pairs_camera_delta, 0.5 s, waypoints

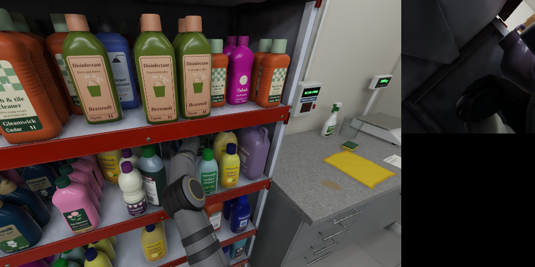R 120 -87 820, 24 -51 83, 97 9 -23, 25, tips 12 20 104, 20 57 105, 5 58 105. Base. Head -31 29. Camera 1584, 0 -87 -49

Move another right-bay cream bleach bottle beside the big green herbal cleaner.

position x=-8 y=+1 z=-15 grip=-15 thumb thumb_x=+5 thumb_y=+18 thumb_z=-5 index index_x=-1 index_y=-8 index_z=-2 middle middle_x=+0 middle_y=-10 middle_z=-4 | base forward=+0 left=+0 turn_left=+0.0 | head pan=+0.1 tilt=+0.0
